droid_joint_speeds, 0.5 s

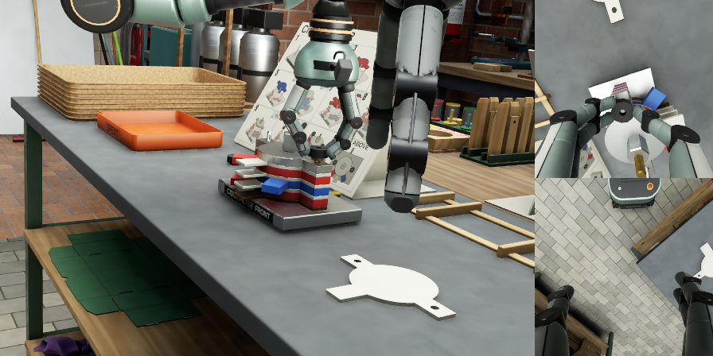R joints 43 -17 72 -14 -115 -84, 599 -108 230, 0 0 -100, 0 100 0, 126, tips 0 -75 146, 12 74 147, -12 74 147. L joints 22 26 80 24 -103 13, 522 413 115, 0 -1 -100, -95 -31 0, 21, tips 0 19 145, 12 -18 146, -12 -19 147. Torso joints 813. Base. Camera 572 -516 317, -12 96 -27, 99 15 9

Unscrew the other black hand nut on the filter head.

[0.00, 0.00, 0.00, 0.00, 0.00, 0.00, 0.00, 0.000, 0.000, 0.000, 0.000, 0.000, 0.000, 0.000, 0.000, 0.000, 0.00, -0.01, 0.00, -0.02, 0.00, 2.14, 0.95, 0.000, 0.004, 0.000, 0.000, -0.001, 0.001, 0.000, -0.003, 0.000, 0.000, 0.000, 0.000, 0.000]
